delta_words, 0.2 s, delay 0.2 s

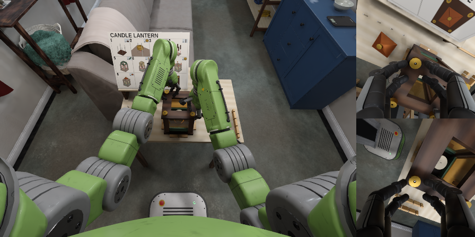R 87 637 405, 0 100 0, -44 0 90, 33, tips 18 -25 147, 18 24 146, -18 23 147, -18 -23 146. L -50 636 513, 0 100 1, 91 0 41, 33, tips 19 24 147, 18 -25 146, -18 -23 146, -18 23 146. Base. Camera 1646, 0 87 50, 100 0 0

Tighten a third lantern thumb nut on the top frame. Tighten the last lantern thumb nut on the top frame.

R up 16 ccw 5 open 1t500500500i500500500m500501500r500499500 L left 1 up 15 ccw 5 close 1t500501500i500499499m500498500r500501500 B500500500
